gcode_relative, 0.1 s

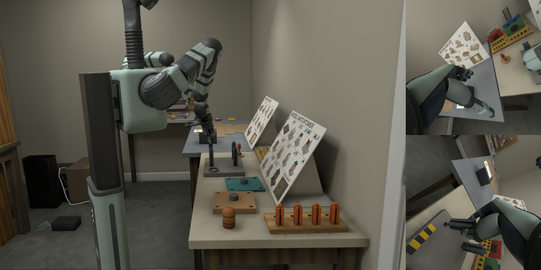R 425 108 911, 23 -13 -97, 50 86 0, 11, tips 13 19 105, 14 47 106, 6 37 59, -8 34 53. L 422 255 1073, 0 0 -100, -100 0 0, 81, tips 13 10 103, 18 -89 104, 3 -89 105, -11 -90 102. Base. Camera -286 -1162 1267, 46 86 -22, 88 -47 -4

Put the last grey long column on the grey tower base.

T1 G91 G1 X-0.2 Y0.2 Z-0.9 A0.0 B0.0 C0.0 S0.0
